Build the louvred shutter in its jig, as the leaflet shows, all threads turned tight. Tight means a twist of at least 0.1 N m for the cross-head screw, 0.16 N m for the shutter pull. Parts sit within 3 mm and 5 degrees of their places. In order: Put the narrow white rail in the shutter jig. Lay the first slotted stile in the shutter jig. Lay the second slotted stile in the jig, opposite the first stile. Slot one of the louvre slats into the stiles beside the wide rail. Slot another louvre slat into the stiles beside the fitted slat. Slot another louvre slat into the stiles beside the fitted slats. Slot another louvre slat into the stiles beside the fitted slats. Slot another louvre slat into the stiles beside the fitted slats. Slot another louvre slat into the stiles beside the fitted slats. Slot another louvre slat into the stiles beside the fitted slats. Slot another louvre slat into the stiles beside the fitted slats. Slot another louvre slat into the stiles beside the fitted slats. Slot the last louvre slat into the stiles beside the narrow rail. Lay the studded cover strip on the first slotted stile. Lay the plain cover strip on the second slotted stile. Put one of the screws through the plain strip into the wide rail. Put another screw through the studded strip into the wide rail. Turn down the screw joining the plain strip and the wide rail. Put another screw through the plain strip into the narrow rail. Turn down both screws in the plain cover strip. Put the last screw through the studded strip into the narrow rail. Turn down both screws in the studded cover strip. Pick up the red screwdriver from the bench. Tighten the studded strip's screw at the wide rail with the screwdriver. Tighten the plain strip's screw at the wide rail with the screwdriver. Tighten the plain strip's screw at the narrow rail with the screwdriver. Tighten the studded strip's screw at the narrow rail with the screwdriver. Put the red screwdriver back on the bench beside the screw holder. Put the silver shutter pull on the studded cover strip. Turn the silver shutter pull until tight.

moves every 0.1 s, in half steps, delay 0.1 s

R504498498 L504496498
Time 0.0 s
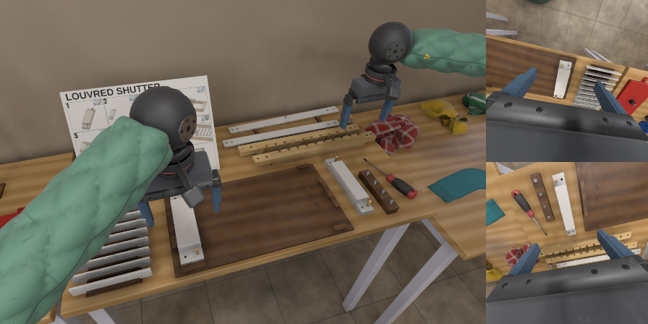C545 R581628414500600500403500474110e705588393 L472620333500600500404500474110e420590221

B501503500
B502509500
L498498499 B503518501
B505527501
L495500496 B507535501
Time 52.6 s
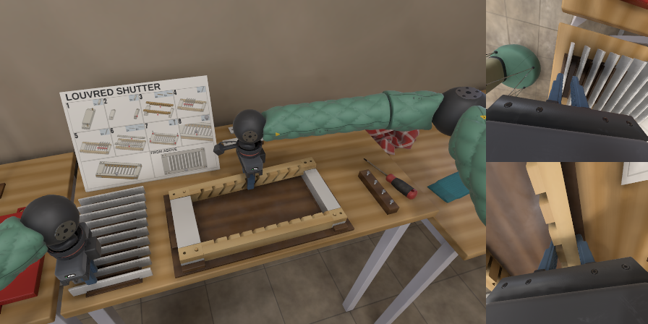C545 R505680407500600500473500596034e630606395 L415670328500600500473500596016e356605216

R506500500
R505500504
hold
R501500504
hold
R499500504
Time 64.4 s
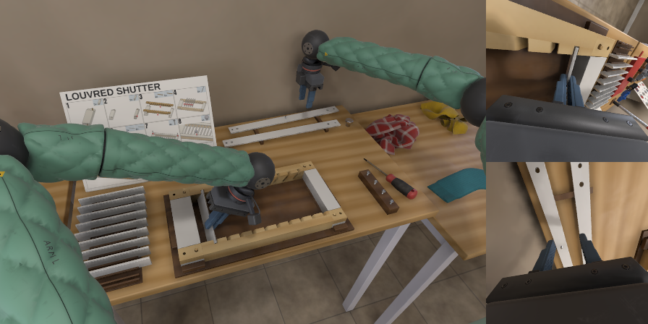C545 R559661489499600499531500405047e642597391 L477678365444582484422442478005e405576326

hold
hold
hold
L499498498500500500510
L499498498500500500509
hold
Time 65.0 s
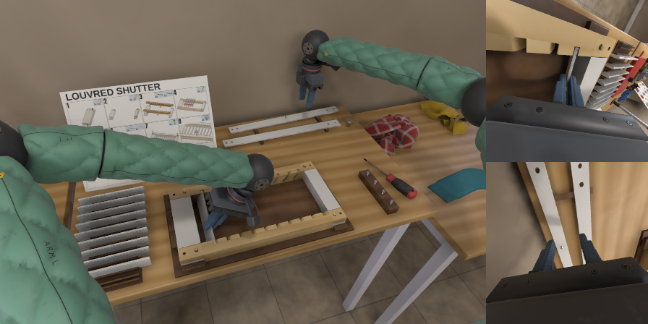C545 R559661489499600499531500405047e642597391 L477678365444581484422442478015e405577326

hold
L506488500
L518470503e516492511
L520454502501504496500e512480501
L511444499502514494500e496474486
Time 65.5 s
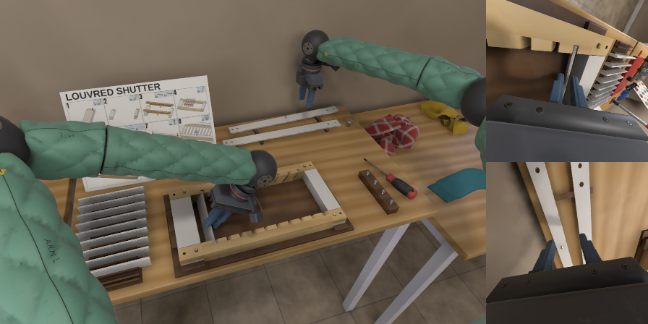C545 R559661489499600499531500405047e642597391 L479674366444582485421442478014e406575326

L482454489501528490500e464484460
L449474477503540484500e427500429
L422490467502546480500e400514400
L416494465500550479500e398522387
L420496466497550480500e404530380
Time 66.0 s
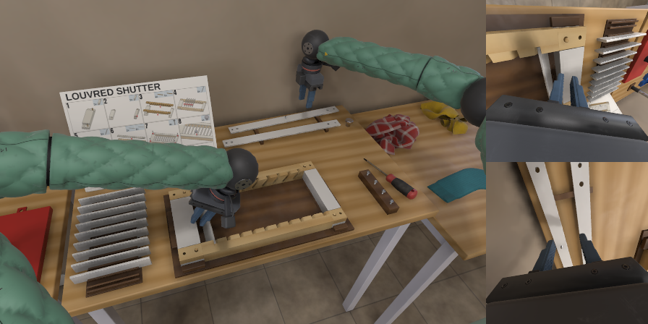C545 R558661488499600500531500405047e642597391 L468667361454589502411454505014e392570310

L423494465497550482500e409536371
L423494465495550482500e417538363
L425494464492550483500
R501498498 L422494460490550483500
L424494461490550485500
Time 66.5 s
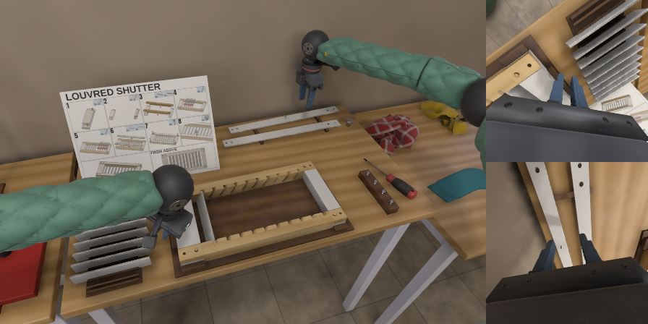C545 R559661488499600500531500405047e642597391 L448666352474595515417470548014e368579272

L422494460487550486500
L422492460485550487500e471546387
L424492461485550487500e483538403
L430492461486548490500
L434492462485544494500
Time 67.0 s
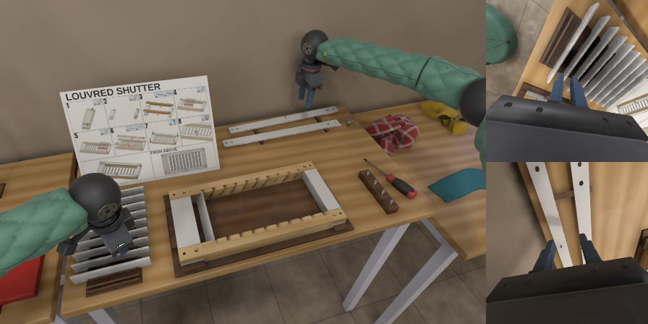C545 R558661488500600500531500405047e641597392 L427665342494599510445488582014e357592237

L441492468487538496500
L452502473488532497500
L466516480490524497500
L479522486494516498503
L490524493
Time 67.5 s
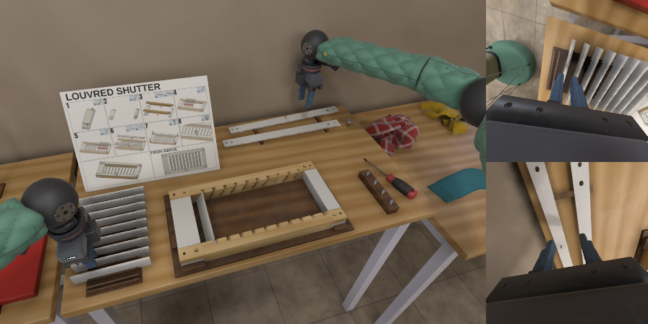C545 R558661488500600500531500405047e641598392 L413667335500600501471499596014e356600222

L499518498
hold
hold
hold
hold
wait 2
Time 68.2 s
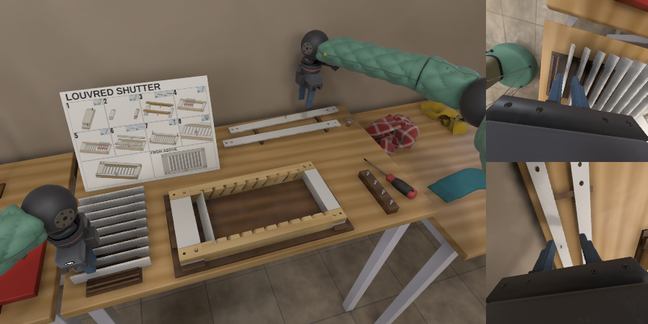C545 R558661488500600500531500405047e641598392 L412670334500600501472499596017e356602221

hold
L506496500
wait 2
L502496499
hold
L502498499
L502510499
L502524499498500501500e500492527
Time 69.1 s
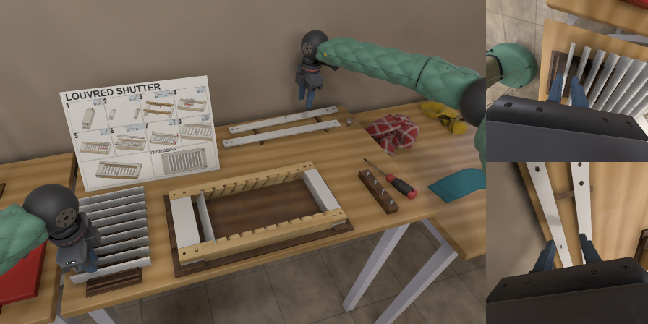C545 R558661488500600500531500405047e641598392 L413670335500600501472499596017e356602221

L502532499e499490525
L502530499
L501524496
L503518497
L502508499
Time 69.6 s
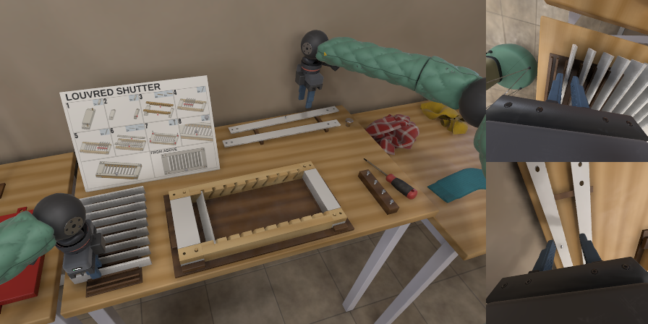C545 R558661489500600500531500405047e641598392 L413679334500600499472500596017e356602223

hold
hold
hold
L502496499500500500483
hold
hold
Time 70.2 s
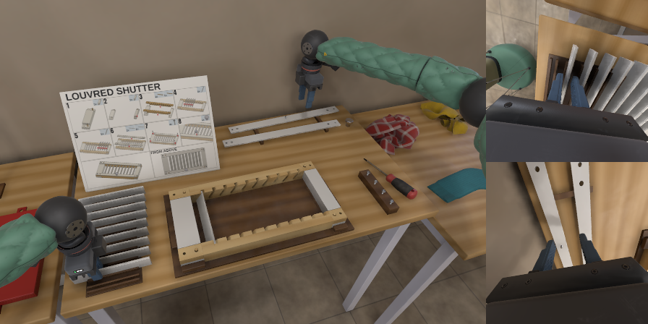C545 R558661488500600500531500405047e641598392 L413679335500600500472500596007e356602223

hold
L502484499
L502462499
L508440500502498501500
L519424506504492501500
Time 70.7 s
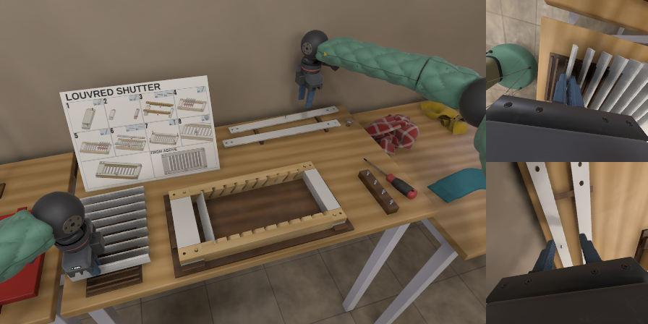C545 R558661489500600500531500405047e641598392 L413675335500600500472500596005e356602223

L537432515508482502500
L555460525510472503500
L566486530512468503500
L570494533513466506500
L568498530513466506500
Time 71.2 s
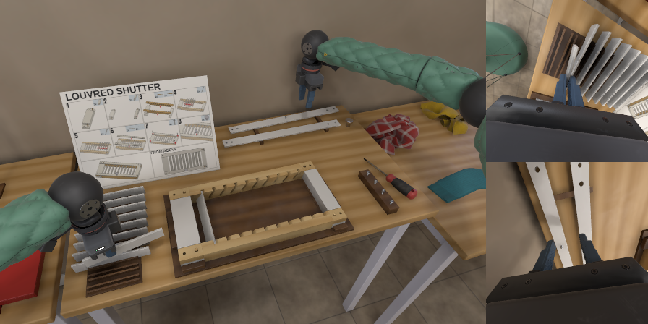C545 R558661489500600499531500405047e641598392 L425664341496600508452491588005e356596230

L571496529513464506500e513462589
L569496528512464508500e517460597
L569496529512464508500e525460605
L566496530512466510500
L566496530510466509500
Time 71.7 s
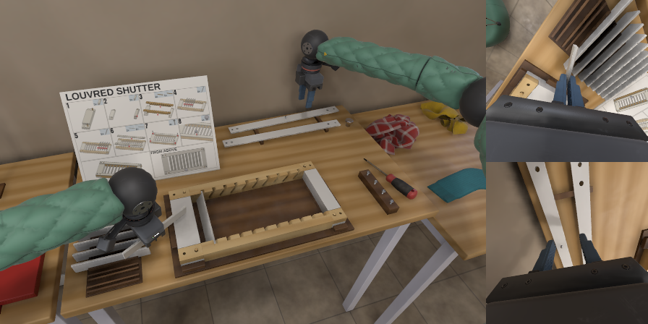C545 R558661488500600500531500405047e641598392 L443664349485598516428478565005e360587252

L567496528510466509500
L567496526509464511500e552464622
L565496525509464513500e558464621
L567496526507464512500e568468624
L567496526507464512500e571476619
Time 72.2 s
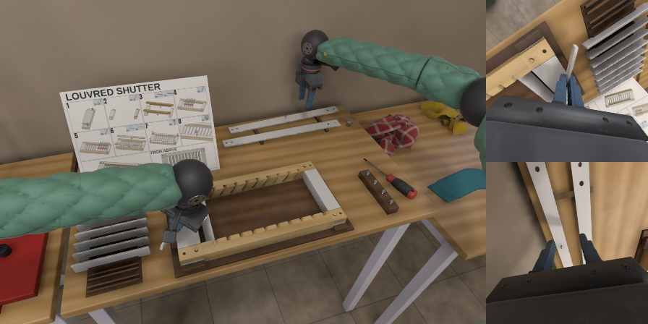C545 R558661489500600500531500405047e641597392 L460664357470594516414466537005e372577282

L565496525507464512500e577480614
L566496524505464512500e584484610
L566494524504466514500
L564496523502466513500
L564496523502464513500
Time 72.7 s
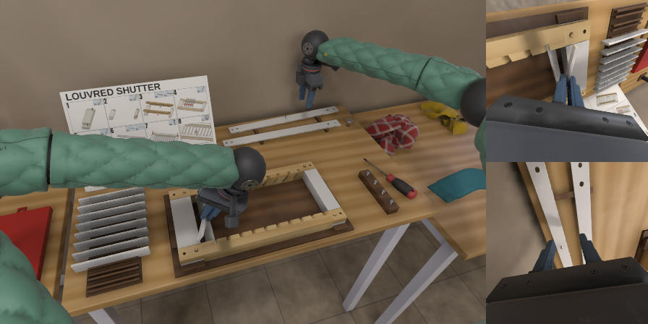C545 R559661489499600499531500405047e642598391 L478663364454588508412454507005e393570310

L563498520500464513500
L557496519500468513500e585500573
L546502514501474511500
L527512508500480508500
L506522500501486504500
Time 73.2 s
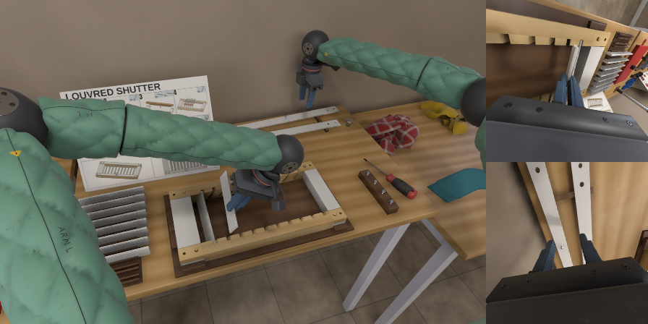C545 R559661489499600499531500405047e642597391 L493664369444583493419444481005e414568330

L491522495
L487516494
L493506496500500500500
hold
hold
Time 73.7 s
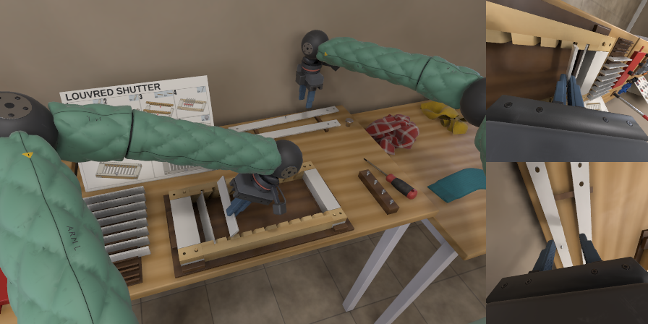C545 R559661489499600500531500405047e642597391 L492668369443582491421443478005e416571332

hold
hold
hold
hold
hold
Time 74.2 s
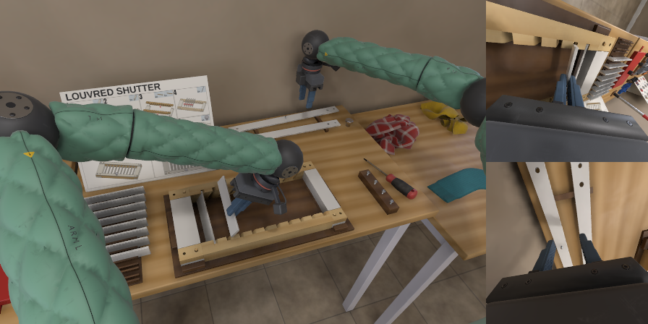C545 R559661489499600499531500405047e642597391 L492668369443582491421443478005e416571332

L497498497
hold
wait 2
L493504496
L489508495
L490510493
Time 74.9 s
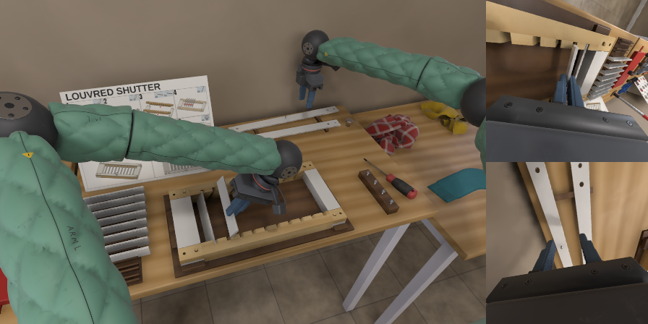C545 R559661489499600499531500405047e642597391 L491669369443582491421443478005e415571332

L492506493
L494504492
L496504493498498499500
L495506494496498499500
L493508494496498499500
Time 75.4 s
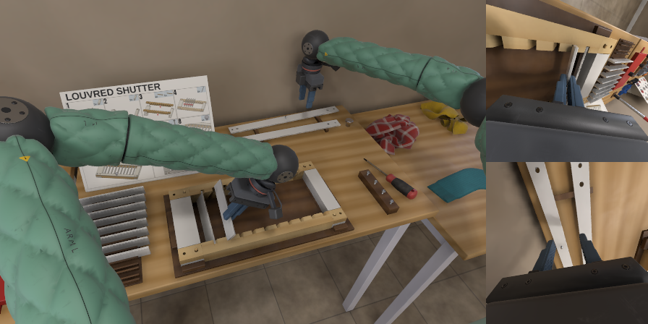C545 R559661489499600499531500405047e642597391 L489671368443582490421443478005e414573331

L489510495496496499500
L487514494494496498500
L485518496
L485518496496498499500
L487514496
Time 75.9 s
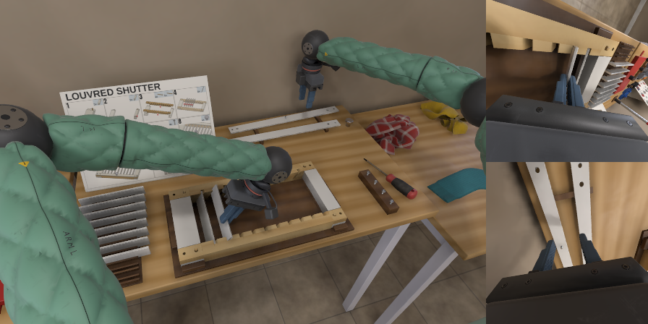C545 R559661489499600500531500405047e642597391 L487675368445582485421443478005e412576331

L491510495
L493506496
hold
hold
hold
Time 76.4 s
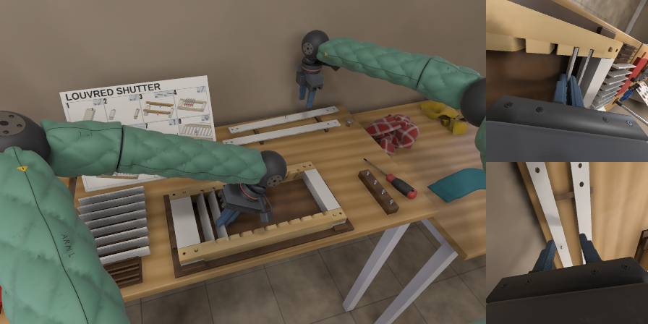C545 R559661489499600499531500405047e642597391 L485678367445582484421443478005e410578331

L501498498500500500510
L499498498500500500509
Le507502506
L499496498
L506486500
L518472503
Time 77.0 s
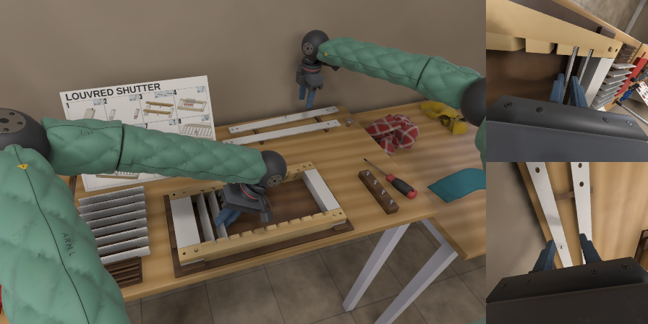C545 R559661489499600499531500405047e642597391 L485677367445582484421443478014e411577331

L518456503501506498500
L506446500502514494500
L478452491503528488500
L439474480503540484500e423496429
L412488474501548482500e397508403
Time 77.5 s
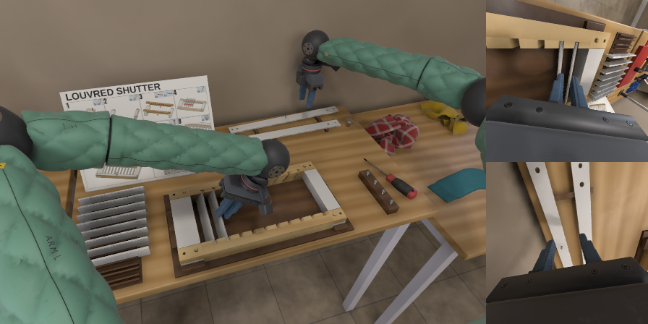C545 R559661489499600499531500405047e642597391 L482667367449586496414449494014e402571321

L408494471499548481500e392520391
L410496472497550480500e395526382
L411496470495550480500e398536370
L409494469495550482500e405540362
L410494467492550483500e416542359
